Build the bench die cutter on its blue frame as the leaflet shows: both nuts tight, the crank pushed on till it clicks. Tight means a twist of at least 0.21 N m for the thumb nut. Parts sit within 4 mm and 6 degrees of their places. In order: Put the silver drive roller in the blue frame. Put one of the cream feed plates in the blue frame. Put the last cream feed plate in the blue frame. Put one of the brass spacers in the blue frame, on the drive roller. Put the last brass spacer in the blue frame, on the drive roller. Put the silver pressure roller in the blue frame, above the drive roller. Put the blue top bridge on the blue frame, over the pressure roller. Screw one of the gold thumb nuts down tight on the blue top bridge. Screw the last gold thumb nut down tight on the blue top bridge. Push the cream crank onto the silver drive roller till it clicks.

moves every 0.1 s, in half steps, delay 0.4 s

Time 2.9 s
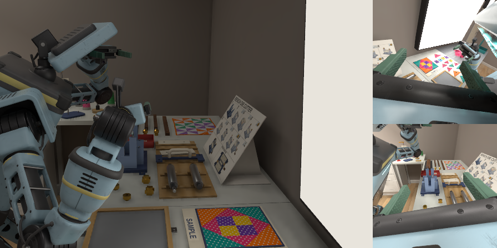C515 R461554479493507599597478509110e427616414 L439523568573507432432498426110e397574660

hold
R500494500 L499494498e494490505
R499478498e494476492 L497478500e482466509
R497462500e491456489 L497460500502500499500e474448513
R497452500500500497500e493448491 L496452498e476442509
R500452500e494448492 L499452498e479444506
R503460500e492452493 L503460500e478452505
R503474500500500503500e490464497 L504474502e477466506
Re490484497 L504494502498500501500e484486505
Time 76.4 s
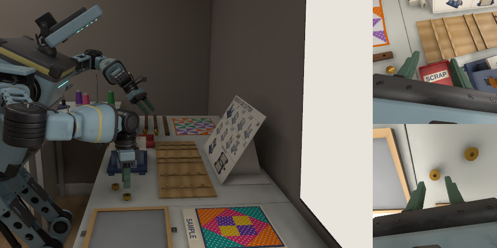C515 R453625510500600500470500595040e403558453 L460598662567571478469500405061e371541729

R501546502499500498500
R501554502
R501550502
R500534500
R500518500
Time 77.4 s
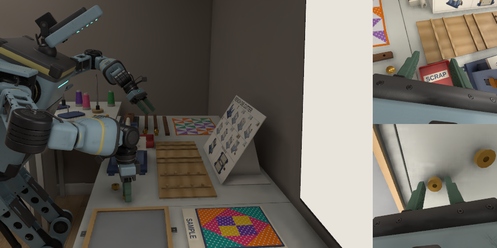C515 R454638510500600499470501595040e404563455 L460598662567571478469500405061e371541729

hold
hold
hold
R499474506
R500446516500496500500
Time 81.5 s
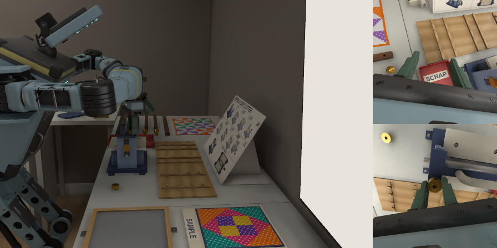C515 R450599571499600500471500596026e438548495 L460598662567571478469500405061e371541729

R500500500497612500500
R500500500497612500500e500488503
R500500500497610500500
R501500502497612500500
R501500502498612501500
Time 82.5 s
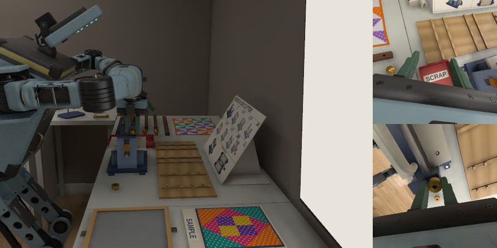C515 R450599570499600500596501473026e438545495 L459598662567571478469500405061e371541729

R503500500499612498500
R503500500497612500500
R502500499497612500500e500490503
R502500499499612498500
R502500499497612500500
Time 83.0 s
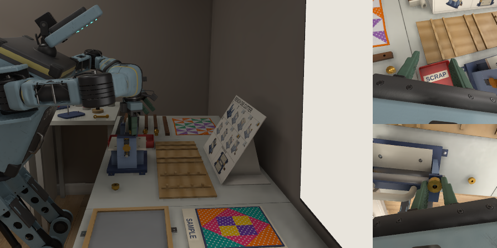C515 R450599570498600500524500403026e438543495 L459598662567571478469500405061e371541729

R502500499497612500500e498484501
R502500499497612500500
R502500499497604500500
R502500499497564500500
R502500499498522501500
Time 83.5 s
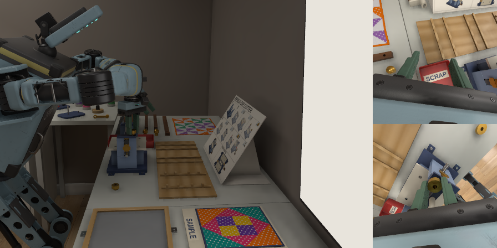C515 R450599571498600500426499432026e437540494 L459598662567571478469500405061e371541729

R502500499498504501500
hold
R502500499498500501510
R502500499498498501509
R502500499500488500500
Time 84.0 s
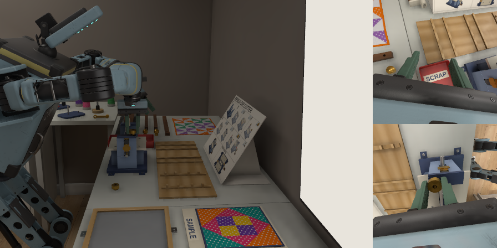C515 R450599571499600500403499476026e437539495 L459598662567571478469500405061e371541729

R500502500500452500500
R500502500500414500500e501504502
R500500500500394500500
R500500500501388502500
R500500500501388502500
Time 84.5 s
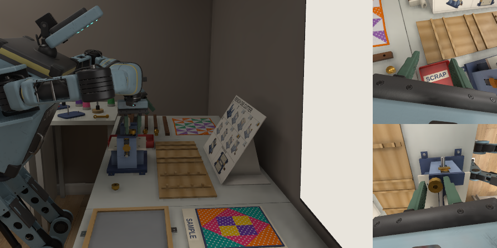C515 R450599570499600500412499453035e437539495 L460598662567571478469500405061e371541729

R500500500500388500500e501504502
R500500500500386500500
R498500501502388499500
R500502500503388500500
R500500500501388502500e501506502
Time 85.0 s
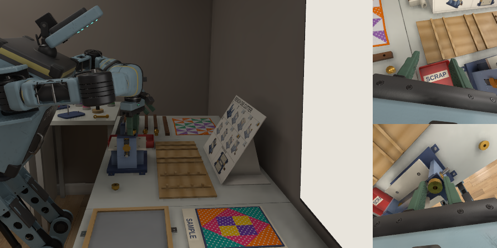C515 R450599570498600499487499401035e438542495 L460598662567571478469500405061e371541729

R500500500500388500500
R500500500502388499500
R499500498501388502500
R500500500500388500500e501504502
R500500500502388499500
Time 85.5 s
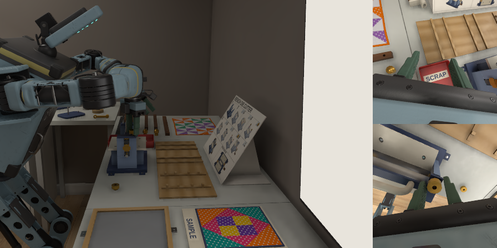C515 R450599571499600500587501451035e438544495 L460598662567571478469500405061e371541729

R500500500501388502500
R500500500501388502500e500504500
R500500500502388499500
R500500500502388499500
R500502500500388500500
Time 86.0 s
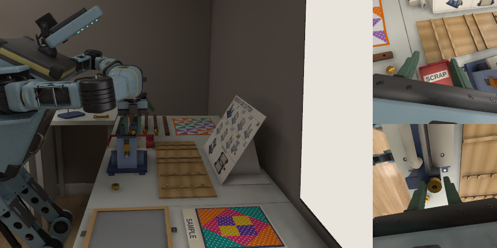C515 R450599570498600500590502543035e438547494 L459598662567571478469500405061e371541729

R500500500500388500500e501502502
R500500500500390500500
R500500500501388502500
R500500500501388502500
R500500500500388500500e500500500
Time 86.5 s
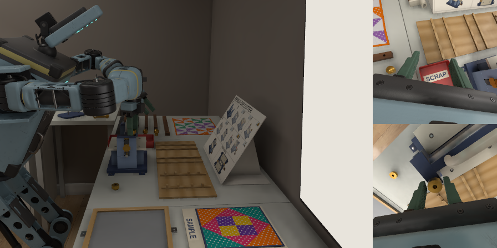C515 R450600570499600500506500600035e438548494 L460598662567571478469500405061e371541729

R500500500500396500500
R500500500500432500500
R500500500500472500487
R500500500500494500500
R500500500500512500500
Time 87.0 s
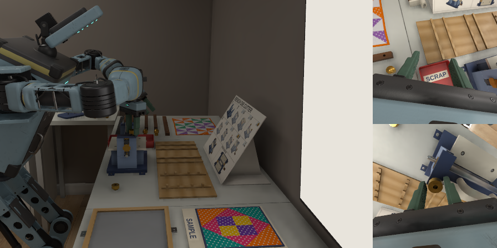C515 R450599570498600499416499555035e438549495 L460598662567571478469500405061e371541729

R502500499500554500500
R502500499500594500500
R502500499499610498493e499488498
R502500499499612498504
R502500499497614500500
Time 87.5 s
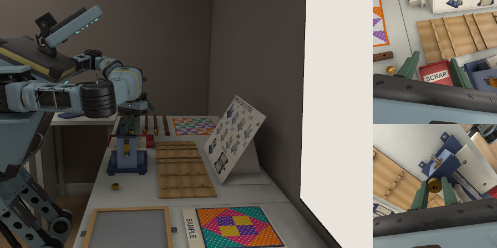C515 R450599570498600500419499559027e438550495 L459598662567571478469500405061e371541729

R502500499497614500500
R502500499497614500500e500492500
R502500499499614498500
R502500499497614500500
R502500499498614501500e500490503
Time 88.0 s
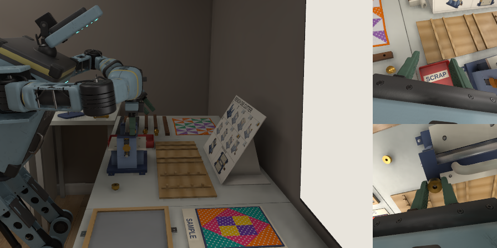C515 R450599570498600500512500599027e438548495 L459598662567571478469500405061e371541729

R502500499500612500500
R502500499497612500500
R502500499497612500500
R502500499499612498500e498486501
R502500499500612500500
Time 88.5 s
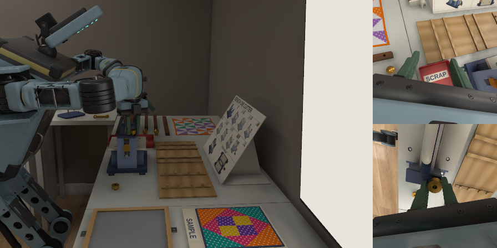C515 R450599571498600500593501536027e438546494 L459598662567571478469500405061e371541729

R502500499498614501500
R502500499497612500500
R502498499499612498500e498484501
R502498499499612498500
R502498499497612500500
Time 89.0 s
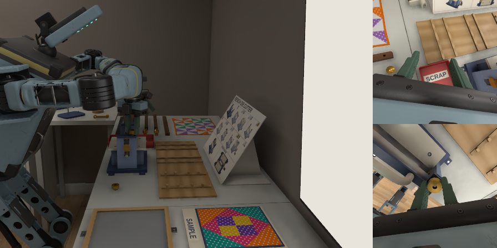C515 R450600570498600500576501435027e438544494 L459598662567571478469500405061e371541729

R502498499497612500500
R502498499497612500500
R502498499497614500500e498486501
R502498499499614498500
R502498499499612498500
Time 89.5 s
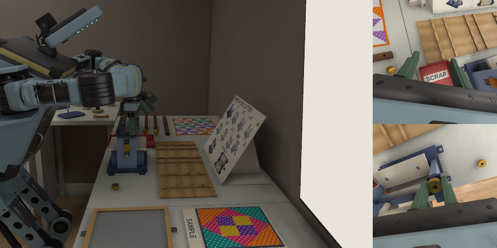C515 R450600570498600500480500402027e437542494 L460598662567571478469500405061e371541729

R502498499498604501500e498486501
R502498499498564501500
R502498499500524500500
hold
hold
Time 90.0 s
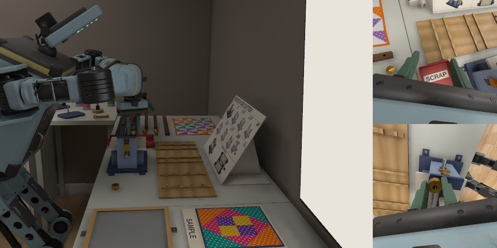C515 R450600570498600500405498468026e437539495 L460598662567571478469500405061e371541729

R502498499500498500510
R502498499500488500508
R500500500500450500500
R498502501500412500500
R498500501500392500500
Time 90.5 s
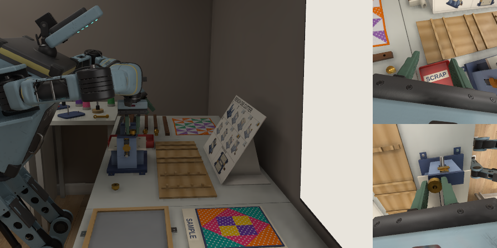C515 R450600570498600500402498478033e437539495 L460598662567571478469500405061e371541729

R500500500500388500500e501504502
R500500500500388500500
R500500500501388502500
R500500500501388502500
R500500500502388499500e500508497
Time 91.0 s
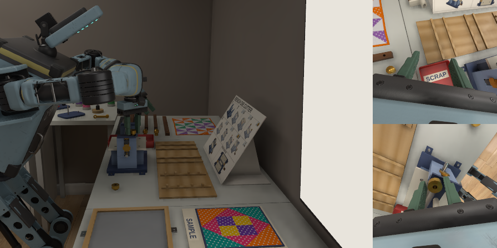C515 R450599570499600499456499410034e437541495 L460598662567571478469500405061e371541729

R500500500502388499500
R500500500501388502500
R500500500501388502500e500502500
R500500500500388500500
R500500500502388499500
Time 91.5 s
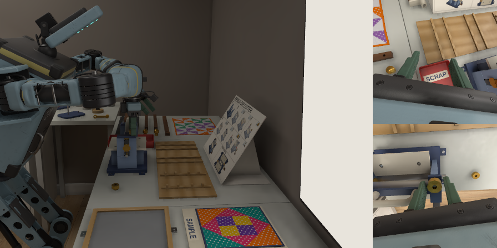C515 R450599570499600500558500418034e438544494 L460598662567571478469500405061e371541729

R500502500501388502500
R500500500501388502500
R500500500500388500500e501506502
R500500500502386499500
R500498500503388500500e500504500
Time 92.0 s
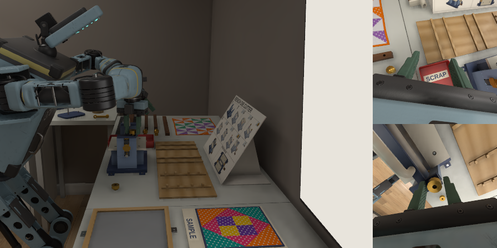C515 R450599570498600500600502501034e438546494 L459598662567571478469500405061e371541729

R500500500501388502500
R500500500500388500500
R500500500500386500500e500500500
R500500500500388500500
R500500500501388502500
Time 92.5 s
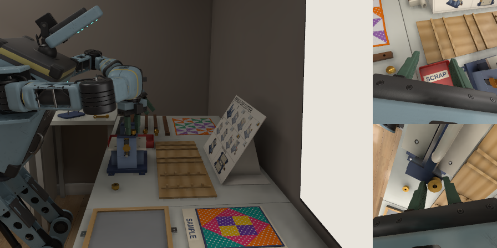C515 R450599570498600500547501588034e438548494 L460598662567571478469500405061e371541729

R500502500501388502500
R500500500502388499500e500502500
R500500500502394499500
R500500500500430500500
R500500500500472500485
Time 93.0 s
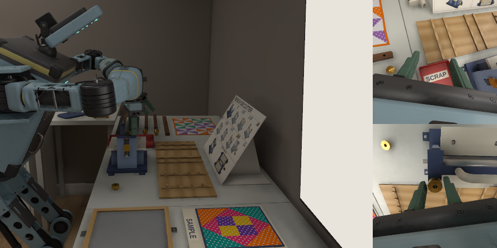C515 R450599570498600500436499577034e438550495 L460598662567571478469500405061e371541729

R501500502500496500500
R502500499500514500500
R502500499500554500500
R502500499498592501500
R502500499498610501490e499488498
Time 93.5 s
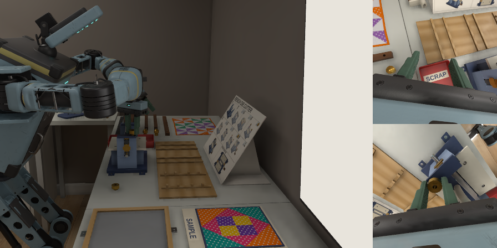C515 R450599570499600500410499544027e438550495 L459598662567571478469500405061e371541729

R502500499499614498500
R502500499497614500500
R502500499497616500500
R502500499497614500500
R502500499497614500500e500486503
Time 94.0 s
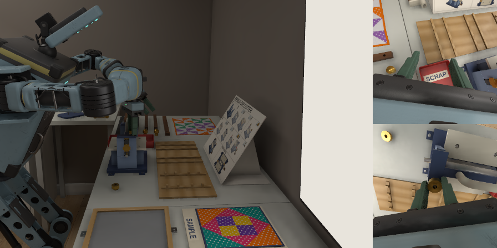C515 R450599570499600500469500595027e438548494 L459598662567571478469500405061e371541729

R502500499497612500500
R502500499497612500500
R502500499497614500500
R502500499497612500500
R502498499498614501500e500486503
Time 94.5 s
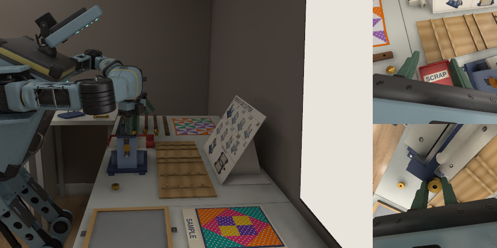C515 R450600571499600500569501572027e438547494 L459598662567571478469500405061e371541729

R502498499498612501500
R502498499498612501500
R502498499498614501500
R502498499498614501500e500490503
R502498499498612501500
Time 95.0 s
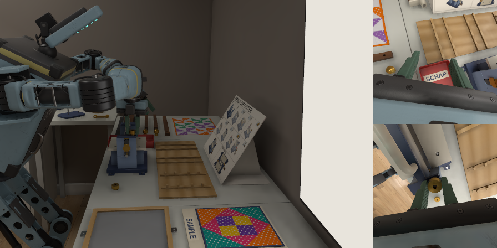C515 R450600571499600500593501463027e438545494 L459598662567571478469500405061e371541729

R502498499498612501500
R502498499498612501500e498486501
R502498499498612501500
R502498499497614500500
R502498499497614500500
